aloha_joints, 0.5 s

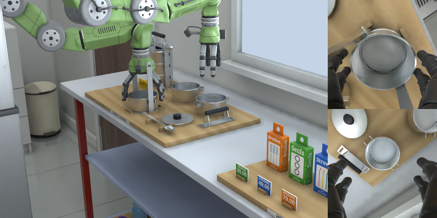R joints -11 26 45 26 139 120 102, 624 -94 181, 0 0 -100, 67 74 0, 120, tips 18 -68 147, 18 68 147, -18 68 147, -18 -68 147. L joints -18 -15 46 67 139 120 121, 443 78 67, 0 0 -100, -80 59 0, 119, tips 19 68 147, 18 -68 147, -18 -68 147, -18 68 147. Torso joints 838. Base. Camera -409 -1628 678, 45 83 -33, 87 -49 -4
[-0.319, -0.267, 0.804, 1.163, 2.426, 2.100, 2.108, 0.95, 0.019, 0.068, 0.147, 0.018, -0.068, 0.147, -0.018, -0.068, 0.147, -0.018, 0.068, 0.147, -0.188, 0.447, 0.791, 0.458, 2.431, 2.088, 1.787, 0.95, 0.018, -0.068, 0.147, 0.018, 0.068, 0.147, -0.018, 0.068, 0.147, -0.018, -0.068, 0.147, 0.838, 0.000, 0.000, 0.000]

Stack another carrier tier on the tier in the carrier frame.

[-0.320, -0.322, 0.956, 1.192, 2.300, 2.302, 1.984, 0.95, 0.019, 0.068, 0.147, 0.018, -0.068, 0.147, -0.018, -0.068, 0.146, -0.018, 0.068, 0.147, -0.188, 0.446, 0.792, 0.458, 2.431, 2.089, 1.787, 0.95, 0.018, -0.068, 0.147, 0.018, 0.068, 0.147, -0.018, 0.068, 0.147, -0.018, -0.068, 0.147, 0.838, 0.000, 0.000, 0.000]
